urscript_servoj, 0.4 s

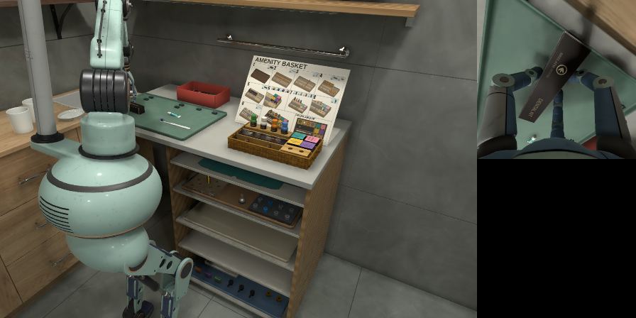R joints -42 46 78 -1 50 44, 410 425 865, -6 7 -100, 100 -3 -6, 38, tips 0 -33 146, 20 15 144, -19 15 144. Torso joints 263. Base. Camera -613 -718 1390, 77 40 -50, 47 -88 2
servoj([-0.7391, 0.7997, 1.3548, -0.0106, 0.8701, 0.7692])
rq_move(186)
set_thumb([0.000, -0.033, 0.146])
set_index([0.020, 0.015, 0.144])
set_middle([-0.019, 0.015, 0.144])
set_torso([0.263])
set_base([0.000, 0.000, 0.0000])

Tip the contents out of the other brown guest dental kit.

servoj([-0.7396, 0.7944, 1.3551, -0.0106, 0.8757, 0.7698])
rq_move(213)
set_thumb([0.000, -0.022, 0.143])
set_index([0.016, 0.009, 0.142])
set_middle([-0.017, 0.008, 0.143])
